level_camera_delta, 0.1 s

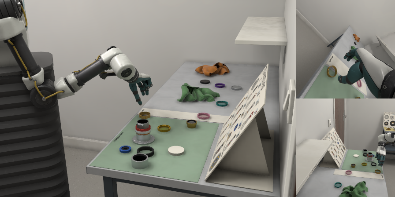R -42 513 1413, 27 96 12, 26 -19 95, 63, tips 15 8 124, 24 87 126, 6 86 125, -10 40 66, -22 39 59. Base. Camera 604, -1 34 94, 100 3 0

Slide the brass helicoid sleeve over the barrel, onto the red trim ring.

R504532502492500518490t501511500i499495500m500495499r500500499l500500500 B500500500
